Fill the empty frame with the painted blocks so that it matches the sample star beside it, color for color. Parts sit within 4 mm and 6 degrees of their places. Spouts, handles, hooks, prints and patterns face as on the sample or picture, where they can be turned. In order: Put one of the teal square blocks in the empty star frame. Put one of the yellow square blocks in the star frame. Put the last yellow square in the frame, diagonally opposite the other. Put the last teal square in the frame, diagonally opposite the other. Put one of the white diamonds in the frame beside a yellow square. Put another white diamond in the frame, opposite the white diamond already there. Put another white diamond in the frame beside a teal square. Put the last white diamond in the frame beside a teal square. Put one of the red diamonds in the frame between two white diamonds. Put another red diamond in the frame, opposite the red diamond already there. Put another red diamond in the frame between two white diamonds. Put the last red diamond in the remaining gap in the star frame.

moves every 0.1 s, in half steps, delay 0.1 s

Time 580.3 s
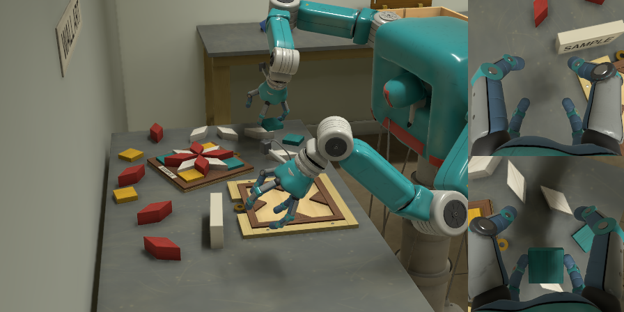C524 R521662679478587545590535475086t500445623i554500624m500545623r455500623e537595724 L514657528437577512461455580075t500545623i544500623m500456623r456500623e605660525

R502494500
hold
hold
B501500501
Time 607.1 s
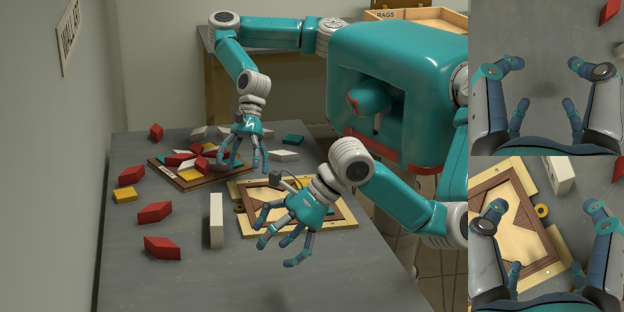C524 R500669600483583447454541579119t500434623i566500623m500566623r434500623e492602696 L517656492436577496442455568075t500545623i544500623m500456623r456500623e606659511

R398498499496532504500e498508500
R398496499496532504500e499504494
R400496499496530504500
R400494499498530504500
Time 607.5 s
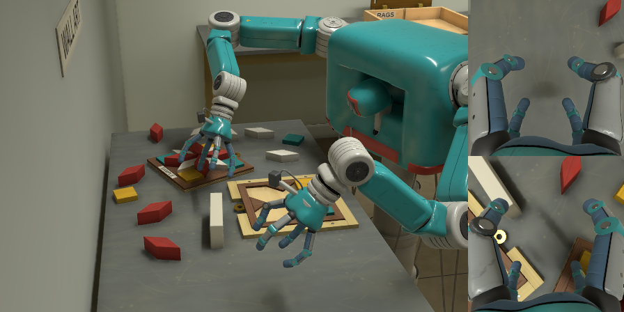C524 R474669600468581451475543587119t500434623i566500623m500566623r434500623e492603695 L517656492436577496442455568075t500545623i544500623m500456623r456500623e606660511

R398496499498530504500
R398498499498530504500
R398500499498532504500
R400502499498532504500
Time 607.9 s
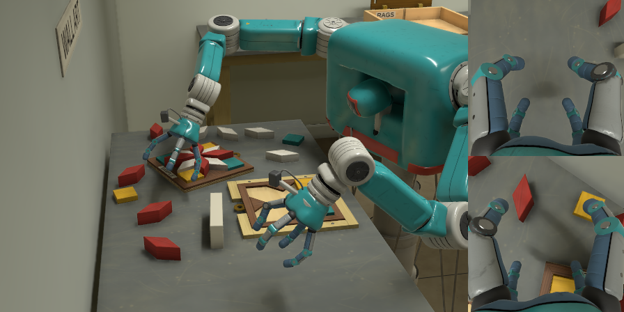C524 R451669600456579459494544590119t500434623i566500623m500566623r434500623e491606689 L517656492436577496442455568075t500545623i544500623m500456623r456500623e606660511

R402506499498530504500
R408508500498528504500
R420512499498526504500
R436518500498522504500
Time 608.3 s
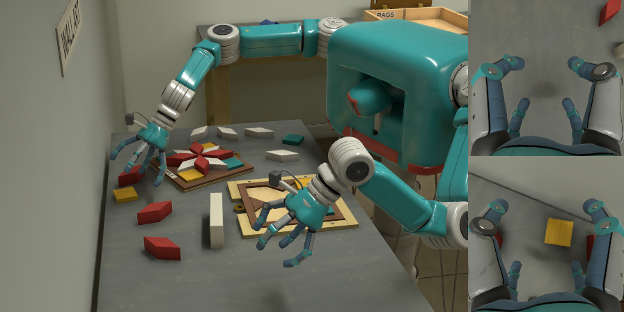C524 R430671600446578468513545588119t500434623i566500623m500566623r434500623e492611678 L517656492436577496442455568075t500545623i544500623m500456623r456500623e606660511

R456520500500516504500
R478520502500510504500
R490514503500506502500
Ri504500499
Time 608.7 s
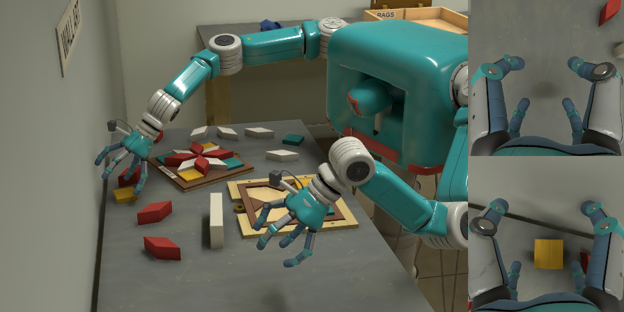C524 R422675600441576474522546586119t500434623i562500624m500566623r434500623e493615671 L517656492436577496442455568075t500545623i544500623m500456623r456500623e606660511

Ri506500499
Ri508500499
Ri509500498
R496502504t500509500i499500499m500492500r509500500
R494504503502498498500t500512500i498500499m500489500r511500500
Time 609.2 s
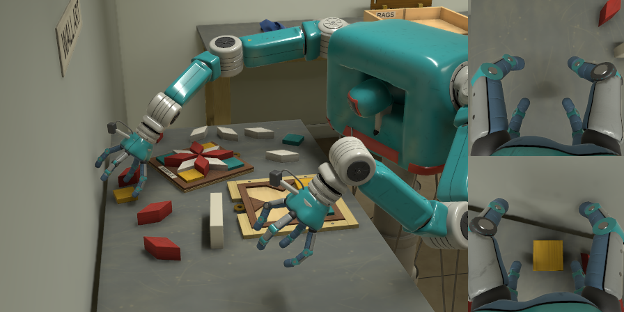C524 R422676600440576475522546586118t500434623i561500624m500566623r434500623e493616671 L517656492436577496442455568075t500545623i544500623m500456623r456500623e606660511

R492510503i497500499r505500500
R496512504t500501500i497500500m500496500r505500500
R498516504m500498500r503500500
R500522502t500499500
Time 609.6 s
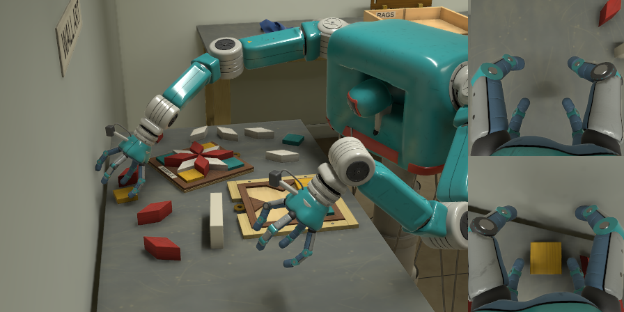C524 R421678600441577475522545586098t500445623i555500623m500556623r443500623e493617670 L517656492436577496442455568075t500545623i544500623m500456623r456500623e606660511

R502520500t500502500
R502512500t500506500i491500500m500490500r510500500
R500502502502500500500t500513500i480500499m500479499r521500499
Rt500500499i502500500m500501500r498500500
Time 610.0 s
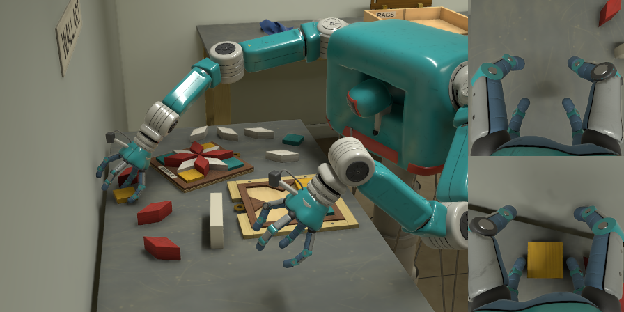C524 R420682600441577475522545587090t500447624i550500624m500551623r450500623e494620669 L517656492436577496442455568075t500545623i544500623m500456623r456500623e606660511

Rm500508500
Rt500494500m500511500r489500500
Rm500505499r495500499
R502496500
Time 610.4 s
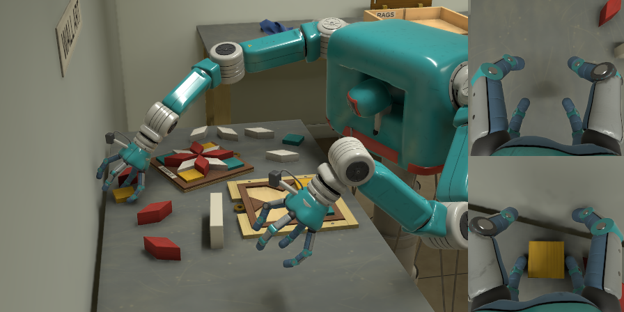C524 R420682601441577476522544587095t500446623i553500624m500554624r446500623e494619669 L517656492436577496442455568075t500545623i544500623m500456623r456500623e606660511

hold
Ri503500499
R504496502498502500500
R504494502i503500499
Ri501500500r501500501
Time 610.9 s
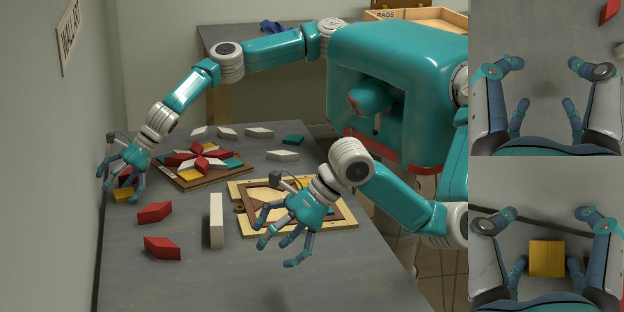C524 R421682601441577476523545586096t500446623i555500623m500555623r445500623e494619669 L517656492436577496442455568075t500545623i544500623m500456623r456500623e606660511

R502496502500502500500
Ri499500500
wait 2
Rm500490501r510500500
hold
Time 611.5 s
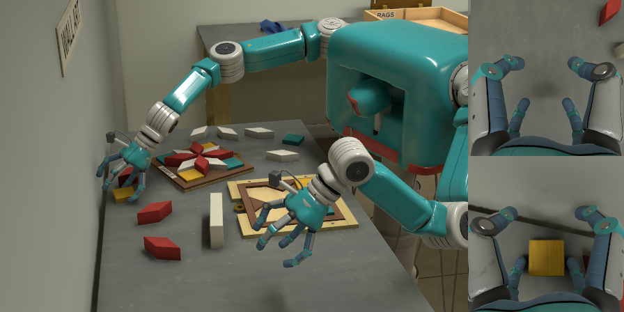C524 R421682601441577476524545586096t500446623i555500623m500555623r446500624e494619669 L517656492436577496442455568075t500545623i544500623m500456623r456500623e606660511

Rm500491500
hold
Rm500497500
Rm500496499r503500499
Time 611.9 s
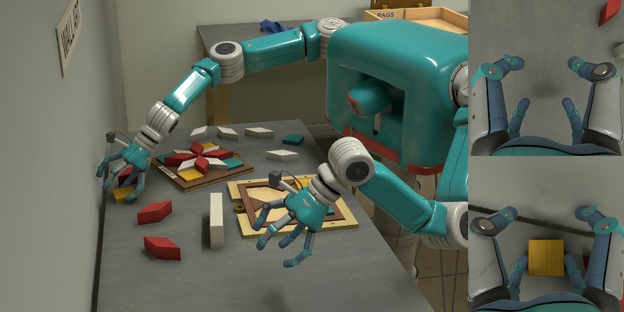C524 R421682601441577476524545586087t500445623i555500623m500546623r454500623e494619669 L517656492436577496442455568075t500545623i544500623m500456623r456500623e606660511

Rm500495500r504500499
Rm500494500r505500499
Rr506500499
Rm500494500
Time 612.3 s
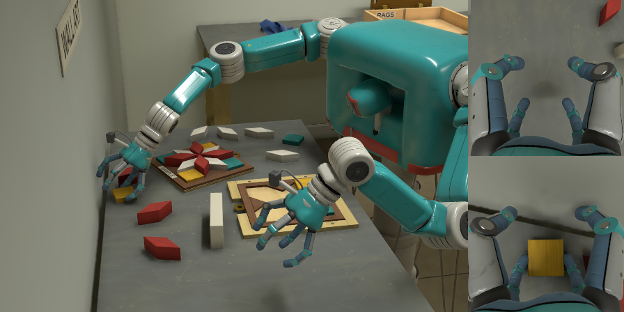C524 R421682601441577476524545586086t500445623i555500623m500545623r455500623e494619669 L517656492436577496442455568075t500545623i544500623m500456623r456500623e606660511

hold
hold
R502484500500496500500
R504468500500494502500
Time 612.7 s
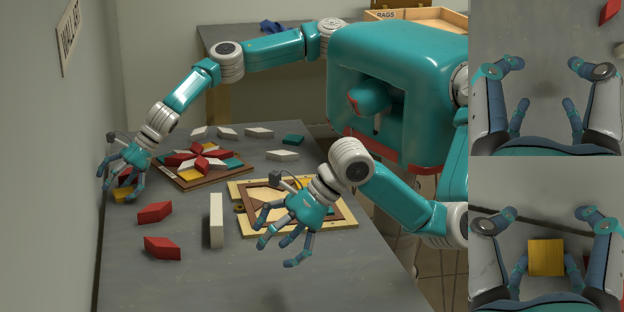C524 R421682601441577476524545586086t500445623i555500623m500545623r455500623e494619670 L517656492436577496442455568075t500545623i544500623m500456623r456500623e606660511

R510448497500488502500e492464521
R521436492500480500500
R541428486500472500500
R564430480500468500500
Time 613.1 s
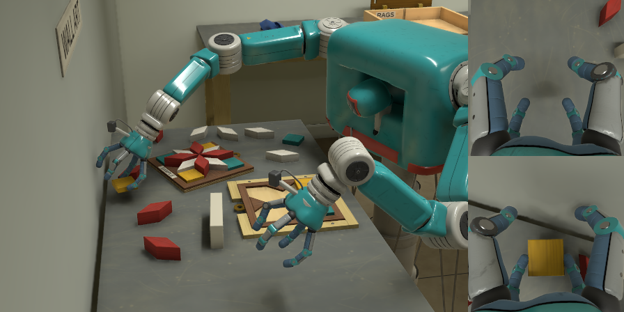C524 R423673599443577471515545588086t500445623i555500623m500545623r455500623e492613674 L517656492436577496442455568075t500545623i544500623m500456623r456500623e606659511

R581440473500468500500
R593456468500466498500
R598472465500466498500
R600480465500466500500
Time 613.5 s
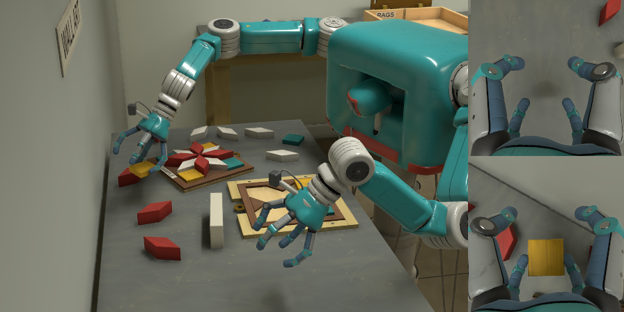C524 R442660592453577456491545589086t500445623i555500623m500545623r455500623e491604683 L517656492436577496442455568075t500545623i544500623m500456623r456500623e606659511

R600486465500466500500
R602492465498468500500
R602496465498468500500e501492494 Le498500500
R601498467500466498500
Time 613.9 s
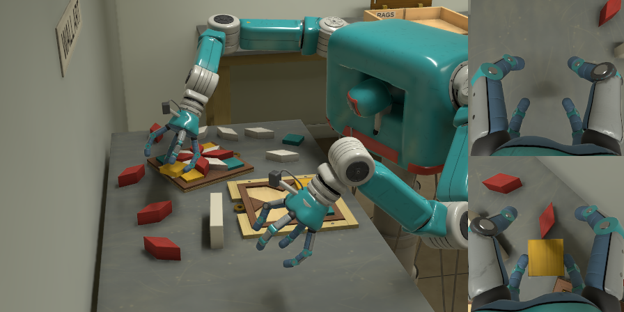C524 R461658585464577447472545585086t500445623i555500623m500545623r455500623e491602684 L517656492436577496442455568075t500545623i544500623m500456623r456500623e606659511

R601498467500466498500
R602500465500466500500
R602502465500468500500
R601506467500468500500
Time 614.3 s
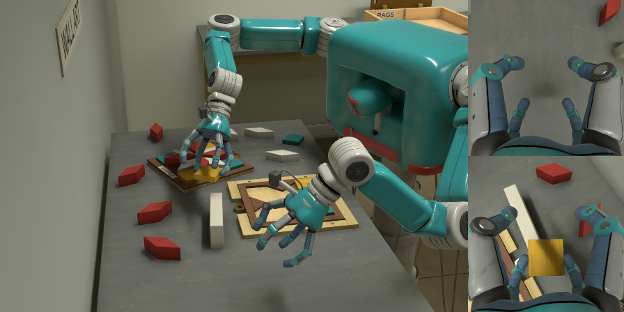C524 R486659576481577439450546573086t500445623i555500623m500545623r455500623e492602679 L517656492436577496442455568075t500545623i544500623m500456623r456500623e606660511

R599514469500466500500
R597522469500466498500e506510460
R587534472500468498500
R577544475500470500500
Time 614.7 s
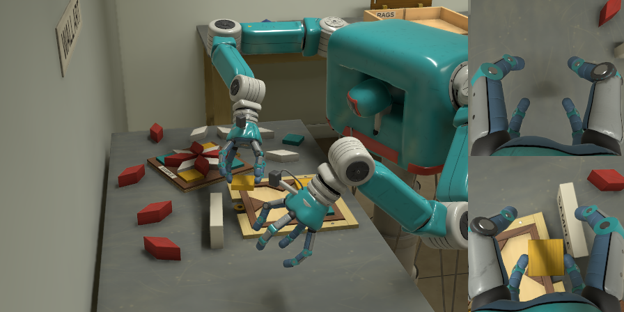C524 R507663569497577436433546559086t500445623i555500623m500545623r455500623e493605670 L517656492436577496442455568075t500545623i544500623m500456623r456500623e606659511

R554550483500476500500
R533548491500480500500
R516540497500486500500
R508524499500490500500
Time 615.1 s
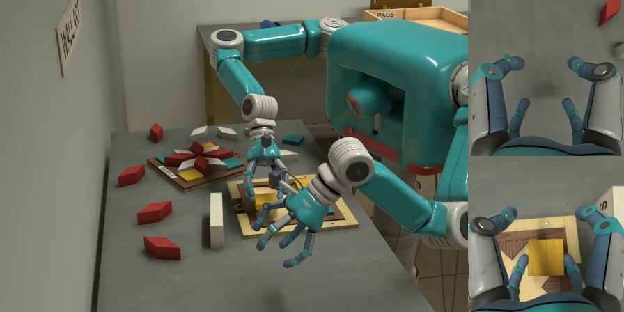C524 R518674566508577437424546546086t500445623i555500623m500545623r455500623e494612666 L517656492436577496442455568075t500545623i544500623m500456623r456500623e606660511

R504512500
hold
hold
hold
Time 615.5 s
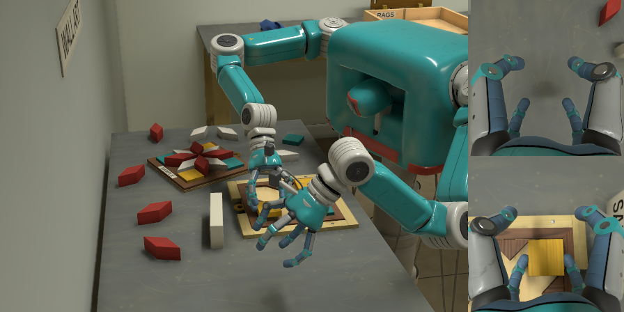C524 R518677565510577437423546544086t500445623i555500623m500545623r455500623e494613665 L517656492436577496442455568075t500545623i544500623m500456623r456500623e606659511

R500498500
hold
R500500498
R500502498500502500500
R502504500
R502504502
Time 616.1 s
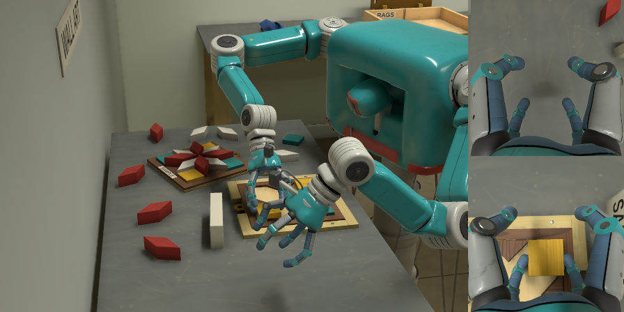C524 R518678565509577437423546545086t500445623i555500623m500545623r455500623e494614665 L517656492436577496442455568075t500545623i544500623m500456623r456500623e606660511

R502506502
R500506500
R500504498
R500500498
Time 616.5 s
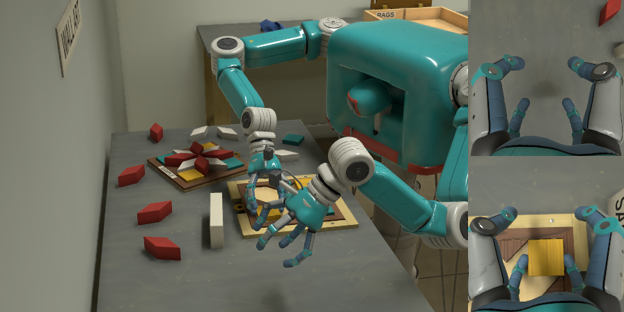C524 R518679565509577437423546545086t500445623i555500623m500545623r455500623e494615665 L517656492436577496442455568075t500545623i544500623m500456623r456500623e606660511

R500498498
hold
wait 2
R502498500m500500499r500500501
R502498498m500499500r501500500
